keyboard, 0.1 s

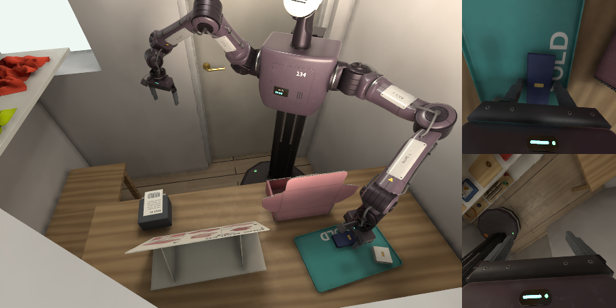R -343 688 960, 0 100 0, -92 0 40, 110. L 423 921 362, 0 100 0, -20 0 98, 64. Base. Camera 946, -3 75 66, 100 4 0

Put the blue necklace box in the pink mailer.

L> f1
